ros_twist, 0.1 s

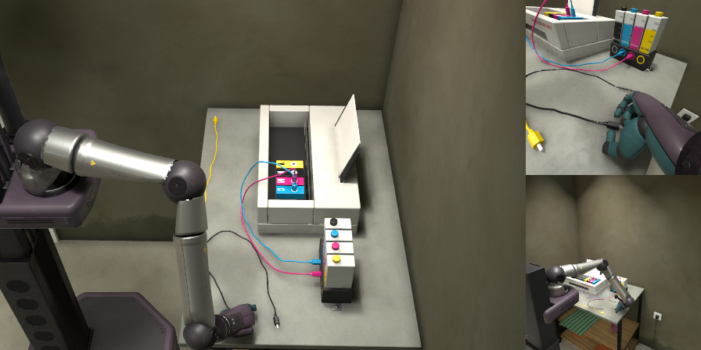R 492 -177 -3, -18 46 -87, 94 35 0, 15, tips 18 26 106, 17 68 107, 7 44 74, -10 40 66, -22 39 60. Base. Camera 563 -1030 1448, 1 69 -73, 100 -1 0

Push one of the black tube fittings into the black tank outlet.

twist: {linear: {x: 0.010, y: 0.000, z: 0.040}, angular: {x: 0.00, y: 0.00, z: 0.00}}
gripper: {position: 0.015}
thumb: {thumb_x: 0.000, thumb_y: 0.000, thumb_z: 0.000}
index: {index_x: 0.000, index_y: 0.000, index_z: 0.000}
middle: {middle_x: 0.000, middle_y: 0.000, middle_z: 0.000}
ring: {ring_x: 0.000, ring_y: 0.000, ring_z: 0.000}
little: {little_x: 0.000, little_y: 0.000, little_z: 0.000}
cmd_vel: {linear: {x: 0.000, y: 0.000}, angular: {z: 0.00}}
